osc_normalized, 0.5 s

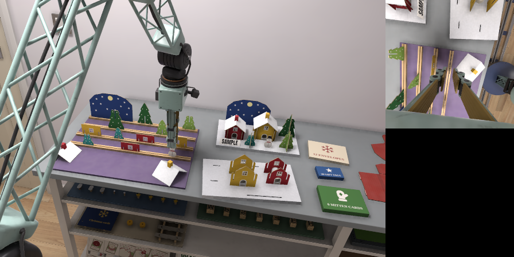R 733 -183 99, 0 0 -100, -100 -3 0, 22. Camera -255 -398 857, 81 12 -57, 18 -98 5

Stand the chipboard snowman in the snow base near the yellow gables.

[0.000, 0.001, -0.123, 0.000, 0.000, 0.000, 0.75]
